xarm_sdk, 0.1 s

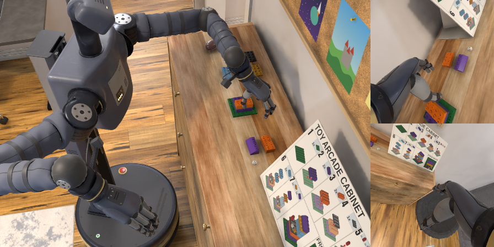R 337 -509 277, 0 0 -100, 100 0 0, 96, tips 15 -12 123, 21 106 124, 4 106 125, -13 107 122, -28 104 102. L 594 72 87, -1 0 -100, -96 29 1, 70, tips 15 -4 124, 24 -89 125, 6 -89 125, -10 -40 64, -21 -39 59. Base. Camera 606 -930 1187, -17 62 -77, 97 22 -4
right.set_servo_cartesian([337.1, -509.1, 277.0, -180.0, 0.0, 90.0])
right.set_gripper_position(850)
right.move_thumb(14.9, -12.0, 123.1)
right.move_index(21.1, 105.6, 124.2)
right.move_middle(3.9, 106.3, 125.3)
right.move_ring(-12.6, 106.7, 121.6)
right.move_little(-28.2, 104.4, 102.2)
left.set_servo_cartesian([593.7, 72.1, 86.5, 179.3, -0.1, -106.6])
left.set_gripper_position(623)
left.move_thumb(14.8, -4.0, 124.1)
left.move_index(23.7, -89.4, 125.4)
left.move_middle(6.2, -89.4, 125.1)
left.move_ring(-9.6, -40.2, 64.4)
left.move_little(-21.2, -38.9, 59.0)
base.move(0.0, 0.0, 0.0)

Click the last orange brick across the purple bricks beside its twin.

right.set_servo_cartesian([337.0, -509.2, 276.8, -180.0, 0.0, 90.0])
left.set_servo_cartesian([613.8, 44.8, 83.4, 179.8, -0.3, -121.9])
left.set_gripper_position(620)
left.move_thumb(14.8, -4.4, 124.1)
left.move_middle(6.2, -89.6, 125.2)
left.move_ring(-9.6, -40.2, 66.1)
left.move_little(-20.9, -39.0, 59.3)
